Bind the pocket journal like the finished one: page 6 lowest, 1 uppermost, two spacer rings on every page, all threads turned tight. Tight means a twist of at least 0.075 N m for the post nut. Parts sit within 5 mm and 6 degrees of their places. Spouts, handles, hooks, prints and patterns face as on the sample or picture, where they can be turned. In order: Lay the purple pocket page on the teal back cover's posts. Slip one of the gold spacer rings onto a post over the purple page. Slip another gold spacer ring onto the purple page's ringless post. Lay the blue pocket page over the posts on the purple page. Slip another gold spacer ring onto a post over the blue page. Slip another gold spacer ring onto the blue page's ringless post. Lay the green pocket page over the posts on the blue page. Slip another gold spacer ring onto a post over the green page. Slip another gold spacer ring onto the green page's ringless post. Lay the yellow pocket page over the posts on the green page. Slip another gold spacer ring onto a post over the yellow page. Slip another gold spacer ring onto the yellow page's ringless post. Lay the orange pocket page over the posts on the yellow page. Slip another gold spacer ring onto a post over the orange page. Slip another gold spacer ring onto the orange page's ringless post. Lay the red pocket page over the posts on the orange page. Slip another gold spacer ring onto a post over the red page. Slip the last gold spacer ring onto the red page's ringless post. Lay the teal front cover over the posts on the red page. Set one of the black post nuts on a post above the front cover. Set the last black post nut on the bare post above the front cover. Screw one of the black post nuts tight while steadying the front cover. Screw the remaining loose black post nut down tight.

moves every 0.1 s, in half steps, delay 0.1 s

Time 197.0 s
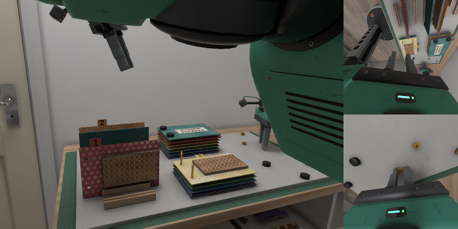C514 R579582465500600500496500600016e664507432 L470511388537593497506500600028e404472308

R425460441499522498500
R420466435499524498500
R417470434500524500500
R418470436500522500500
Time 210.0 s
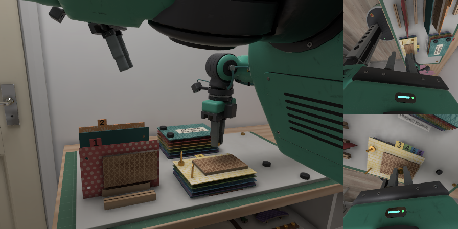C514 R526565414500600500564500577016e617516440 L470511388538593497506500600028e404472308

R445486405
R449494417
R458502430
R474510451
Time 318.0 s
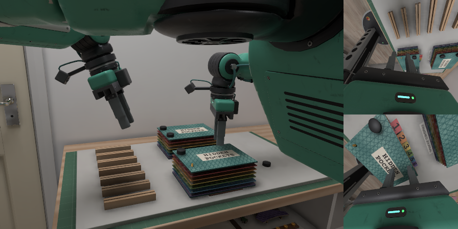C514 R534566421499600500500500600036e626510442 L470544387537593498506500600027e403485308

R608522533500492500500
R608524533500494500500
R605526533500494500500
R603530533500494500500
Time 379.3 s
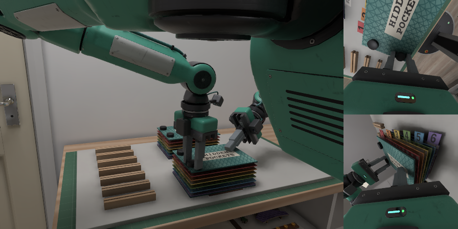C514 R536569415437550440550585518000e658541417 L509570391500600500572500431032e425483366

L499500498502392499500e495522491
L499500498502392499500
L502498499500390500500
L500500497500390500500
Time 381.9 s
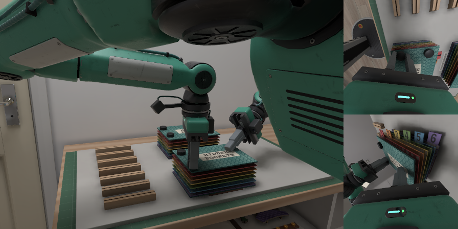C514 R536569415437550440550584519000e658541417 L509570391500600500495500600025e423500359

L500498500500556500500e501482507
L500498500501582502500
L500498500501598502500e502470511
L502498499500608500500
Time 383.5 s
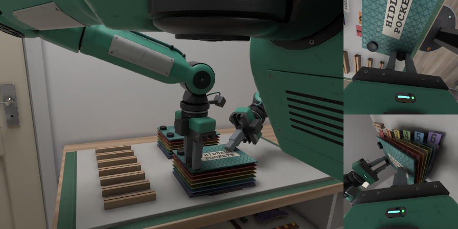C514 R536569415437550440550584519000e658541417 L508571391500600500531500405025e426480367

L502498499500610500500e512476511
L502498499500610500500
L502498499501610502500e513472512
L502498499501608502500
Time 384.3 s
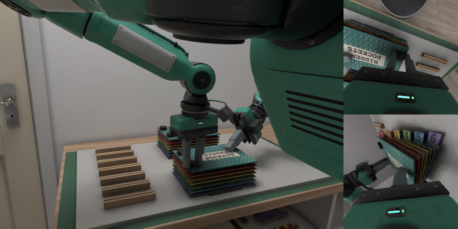C514 R536569415437550440550584519000e658541417 L509571391500600500409500459025e429472370

L502498499501608502500
L500498497501610502500
L500498497500610500500
L500498497498610501500e512474508
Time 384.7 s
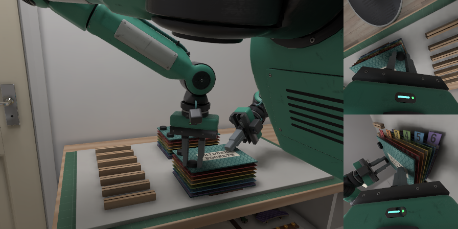C514 R536569415437550440550585519000e658541417 L509571391500600500406500535025e432467372

L500498497500606503500
L500498497501592502500
L499496498500572500500
L499496498500542500500
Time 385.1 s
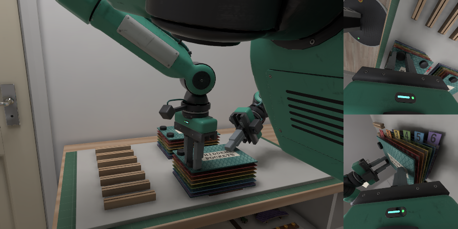C514 R536569415437550440550585518000e658541417 L509571391500600500451500587025e434462373

hold
hold
hold
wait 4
L502496499500500500507
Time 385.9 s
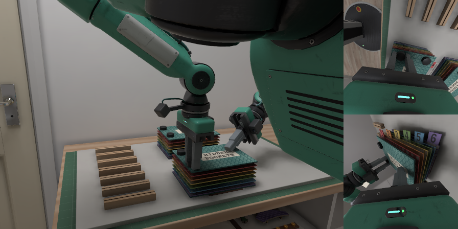C514 R536569415437550440550585518000e658541417 L509571391500600500462500593025e435461373

hold
L499496498
hold
L499500498500486500500
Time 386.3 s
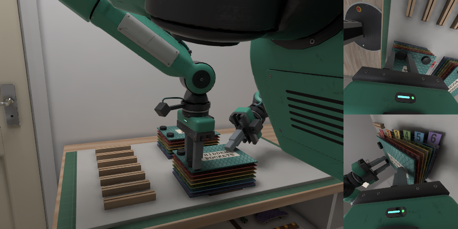C514 R536569415437550440550585519000e658541417 L509570391500600500462500593032e435461373

L500500497500462500500e501504502
L500500497500432500500
L502498499500408500500
L502500499500396500500
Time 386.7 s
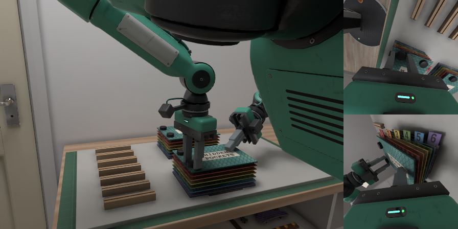C514 R536569415437550440550585519000e658541417 L509570391500600500433500574032e434463373

L499498498502392499500
L499500498502390499500e488520492
L499498498500390500500
L502500499500392500500
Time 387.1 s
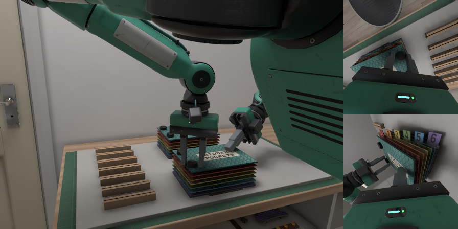C514 R536569415437550440550584519000e658541417 L508570391500600500400500507032e431468371

L500500497500390500500
L500498497502390499500e491520492
L500498497500390500500
L502498499500390500500
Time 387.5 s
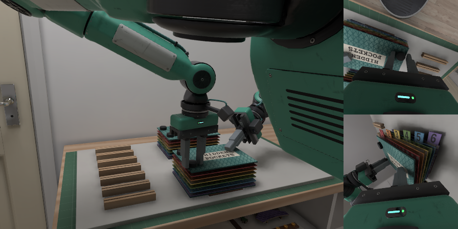C514 R536569415437550440550585519000e658541417 L509570391500600500424500435032e429472369

L502500499500390500500
L500500500502390499500e489524491
L499500498502392499500
L499498498502390499500
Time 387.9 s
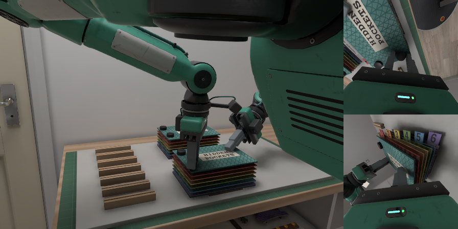C514 R536569415437550440550585519000e658541417 L509570391500600500493500400032e427478367

L500500497499390498500e492526491
L502500499499392498500
L502498499500392500500e495522494
L499498498500390500500
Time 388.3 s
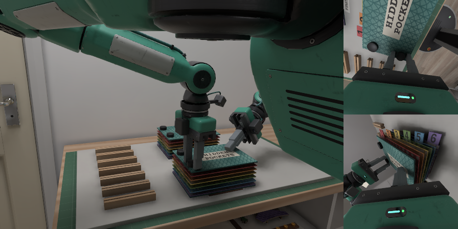C514 R536569415437550440550585518000e658541417 L509570391500600500565500424032e425483366

L500498497502390499500e496520493
L500500497502390499500
L502498499500392500500
L500500497499392498500
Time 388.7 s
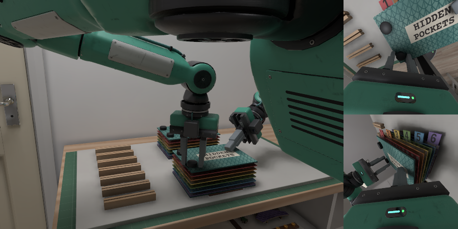C514 R536569415437550440550585518000e658542417 L509570391500600500600500492032e424488364

L500500500502390499500e494524490
L499500498502390499500
L502498499500392500500
L500500497499390498500e498524491
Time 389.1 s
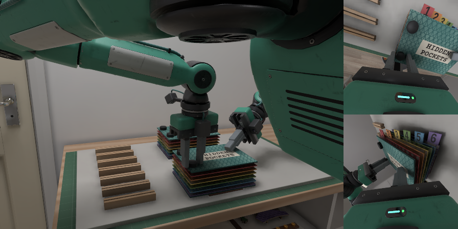C514 R536569415437550440550585519000e658541417 L509570391500600500582500557032e423492362

L502500499500390500500
L499498498502398499500
L500500497502416499500
L499498498500444500500e499510496
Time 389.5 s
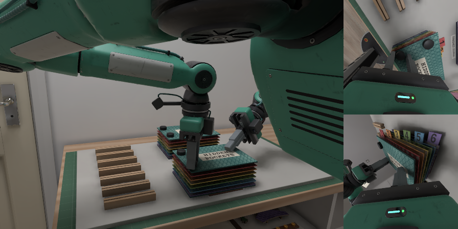C514 R536569415437550440550585519000e658541417 L509570391500600500513500599032e423499360

L502498499500474500500
hold
hold
L500500497500500500497
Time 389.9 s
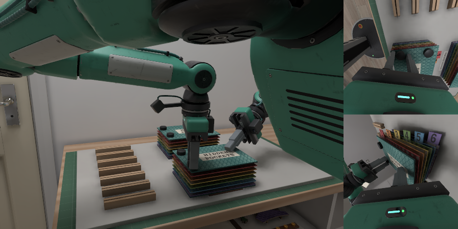C514 R536569415437550440550585519000e658541417 L509570391500600500495500600032e423499360

hold
L500500500500500500497
L500498500
L502498499500500500497
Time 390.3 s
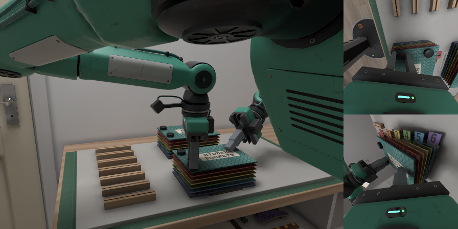C514 R536569415437550440550585519000e658541417 L509570391500600500495500600026e423499360

hold
hold
hold
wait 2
L502498499500526500500
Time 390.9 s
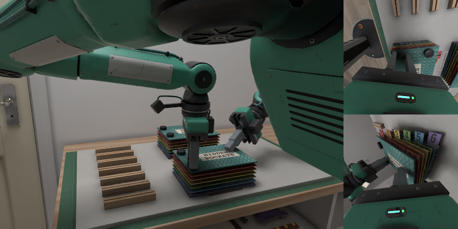C514 R536569415437550440550584519000e658541417 L509570391500600500495500600025e423499360

L502498499500556500500
L502498499500582500500e502478509
L502498499500600500500
L500498500501608502500
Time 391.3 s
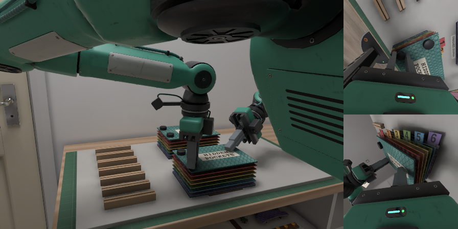C514 R536569415437550440550584519000e658541417 L509570391500600500546500589025e423495361

L500498500501610502500e505472512
L500498500500608500500
L502498499500610500500
L502498499501610502500e508474512
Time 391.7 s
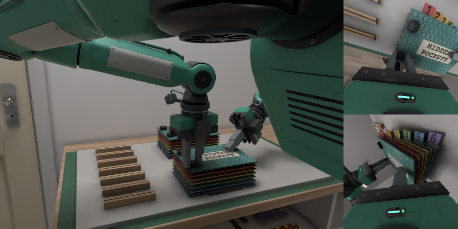C514 R536569415437550440550584519000e658541417 L508570391501600500595499531025e423490363

L502498499501610502500
L502498499498608501500
L502498499498610501500e508474512
L502498499501610502500
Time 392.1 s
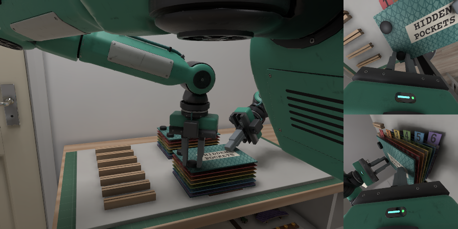C514 R536569415438550440550584519000e658541417 L508570391500600500589500455025e425485365

L503498500501610502500e509472513
L502498499501610502500
L503498500500610500500
L502498499500610500500e508472509
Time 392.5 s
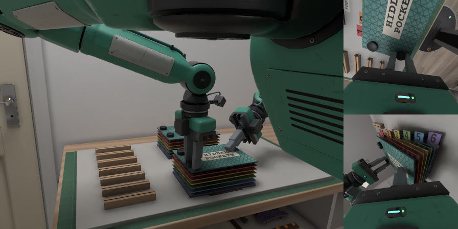C514 R536569415438550440550584519000e658541417 L508570391500600500541500409025e426481366

L502498499501610502500
L502498499501610502500
L502498499500610500500
L502496499500610500500e511474509
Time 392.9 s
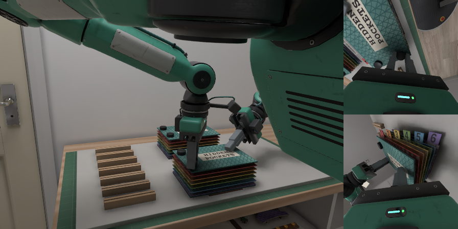C514 R536569415438550440550584519000e658542417 L508570391500600500464500407025e427476368

L502496499501610502500
L502496499501610502500
L502498499500608500500e509474508
L502496499500608500500
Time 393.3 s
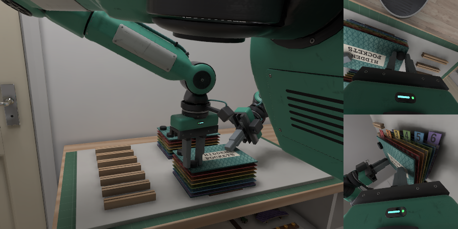C514 R536569415438550440550584519000e658541417 L509570391500600500405500468025e430470370

L499496498501610502500
L499496498501610502500
L499498498498608501500e513472509
L500496497498608501500
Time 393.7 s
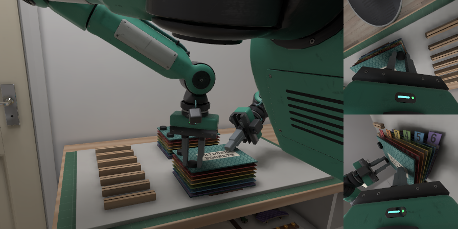C514 R536569415437550440550585518000e658541417 L509570391500600500407500535025e432467371

L500496497501606502500
L500496497500592500500
L499496498500574500500
L499496498500542500500
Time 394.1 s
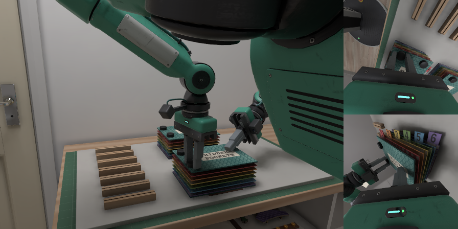C514 R536569415437550440550585518000e658541417 L509570391501600500456500590025e435461373

hold
hold
hold
L500496497501500502507
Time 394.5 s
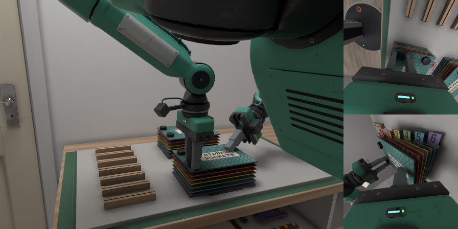C514 R536569415437550440550585518000e658541417 L509570391501600500462500593025e435461373

hold
L502498499500500500500
hold
L500500497500486500500
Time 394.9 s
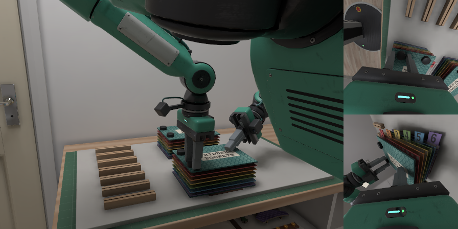C514 R536569415437550440550585519000e658541417 L509570391500600500462500593032e435461373

L500500497500462500500
L500500497500432500500e496510498
L499498498500408500500
L499498498500396500500
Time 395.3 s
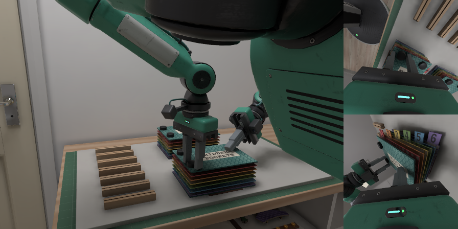C514 R536569415437550440550585518000e658541417 L509570391500600500427500568032e434463373

L499498498502392499500
L502500499502392499500e485522492
L502500499500390500500
L500500497500390500500
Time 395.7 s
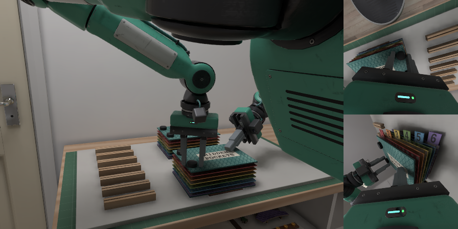C514 R536569415437550440550585519000e658541417 L509570391500600500400500498032e431468371

L500500497500390500500e489522494
L500498497502392499500
L500498500502390499500
L500498500502390499500e491520492
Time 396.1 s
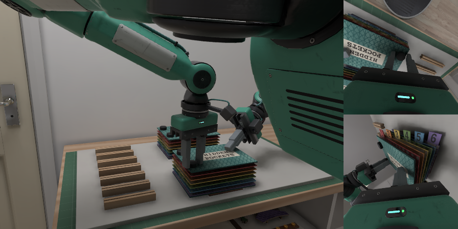C514 R536569415437550440550585519000e658541417 L509570391500600500424500435032e429471370

L500500497499390498500
L500498497499392498500
L500500497500390500500
L500500500500390500500e496522495
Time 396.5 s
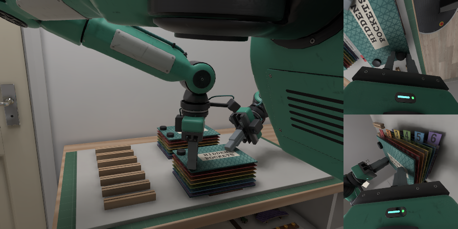C514 R536569415437550440550585519000e658541417 L509570391500600500502500400032e427478367

L502500499500390500500
L500498500502392499500
L500498497502392499500e495526491
L500498497500390500500
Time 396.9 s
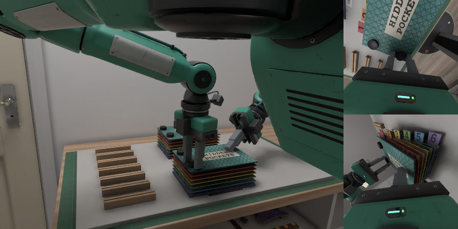C514 R536569415437550440550585519000e658541417 L509570391500600500565500424032e426481366

L500500497499390498500
L499500498499390498500e495522491
L499500498502390499500
L502498499500392500500
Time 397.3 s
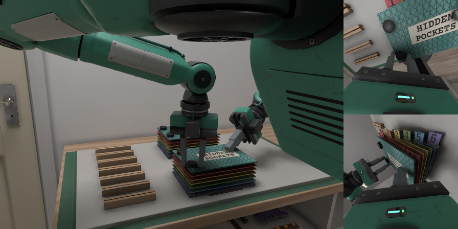C514 R536569415437550440550585519000e658541417 L508570391500600500600500492032e424487364

L502500499500390500500
L500498500500390500500e496522493
L500500497502390499500
L500498497502390499500
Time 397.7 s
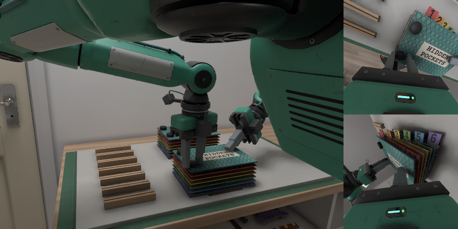C514 R536569415437550440550585519000e658541417 L509570391500600500576500564032e424492363

L500500497502390499500e496524490
L500498500500400500500
L502500499500416500500
L502500499500444500500
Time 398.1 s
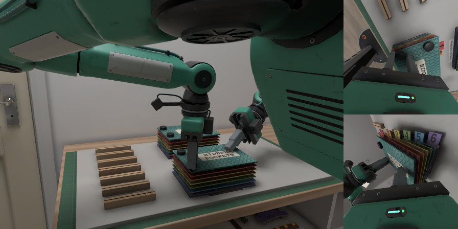C514 R536569415437550440550585519000e658541417 L509570391500600500507500600032e423498360

L500500497500472500500
hold
hold
L502498499500502500497
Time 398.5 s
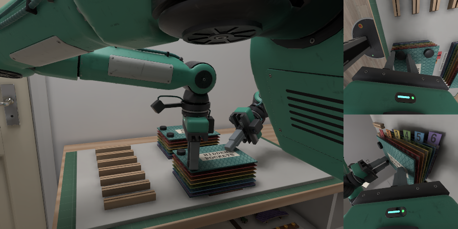C514 R536569415437550440550585519000e658541417 L509570391500600500494500600032e423499360

hold
L499498498500500500497
hold
L499498498500500500497
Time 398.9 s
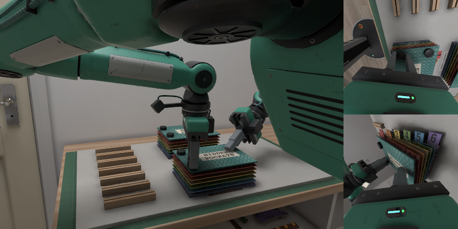C514 R536569415437550440550585519000e658541417 L509570391500600500494500600026e423499360

hold
hold
hold
L502500499502500499497
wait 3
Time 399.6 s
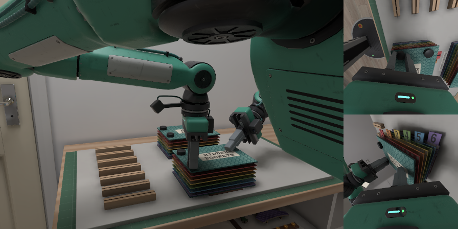C514 R536569415437550440550585519000e658541417 L509570391501600500495500600025e423499359

hold
L502500499501526502500
L502500499501556502500e502484509
L502498499500584500500
L502498499500598500500
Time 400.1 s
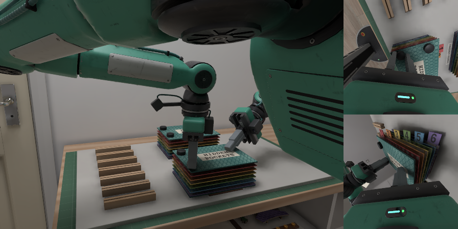C514 R536569415437550440550585519000e658541417 L509570391500600500520500598025e423498360

L502498499500608500500e504474510
L502498499501610502500
L502498499501610502500e505470512
L502498499500610500500
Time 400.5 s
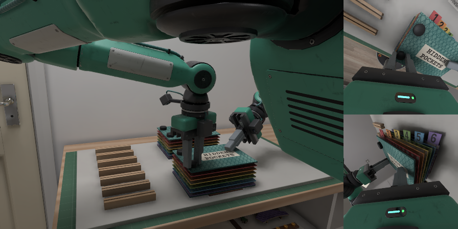C514 R536569415437550440550584519000e658541417 L508570391500600500587500548025e423491363

L502498499498608501500
L502498499500604500500e505476509
L502498499500582500500
L500498500501556502500
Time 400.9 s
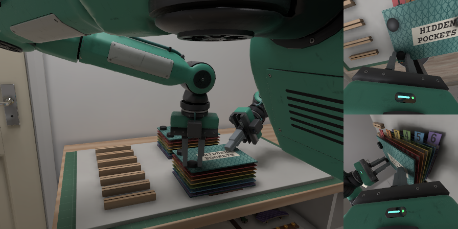C514 R536569415437550440550584519000e658541417 L508570391501600500598499481025e424486364

L502498499501540502500
L503498500500536500500
L503498500500536500500
L503498500500540500500e502486506
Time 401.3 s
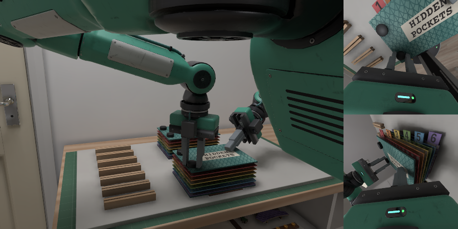C514 R536569415438550440550584519000e658541417 L508570391500600500589500454025e425485365

L503498500501564502500
L503498500501590502500
L503498500500606500500e509474511
L502498499500610500500
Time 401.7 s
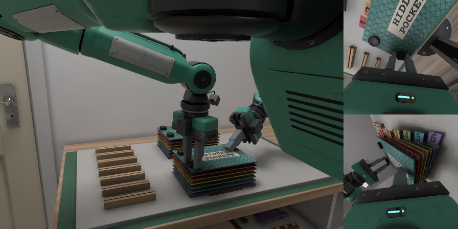C514 R536569415438550440550584519000e658541417 L508570391500600500558500418025e425482366

L502498499501610502500
L502498499501610502500e508476509
L502498499500610500500
L502498499500608500500
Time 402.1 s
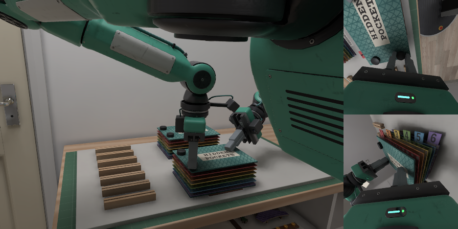C514 R536569415438550440550584519000e658541417 L508570391500600500474500404025e428476368

L502498499500610500500e511474509
L502498499500610500500
L502498499500610500500
L502498499501608502500e511474509
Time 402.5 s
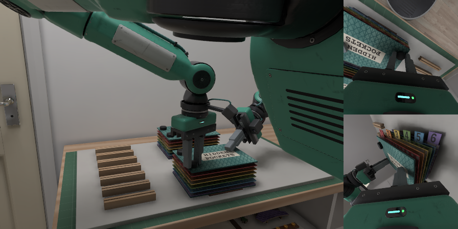C514 R536569415438550440550584519000e658541417 L509570391500600500413500451025e430471370

L502498499501608502500
L502498499500610500500
L500498497500610500500
L499498498501604502500
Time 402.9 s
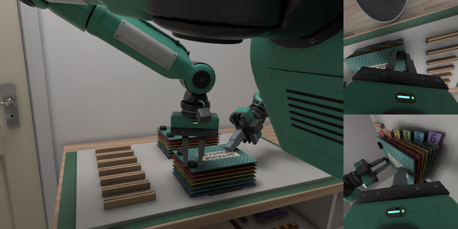C514 R536569415437550440550584519000e658541417 L509570391501600500403501526026e432466371

R500498497500500500500 L500498497500466500500e499508498
L502498499
hold
hold
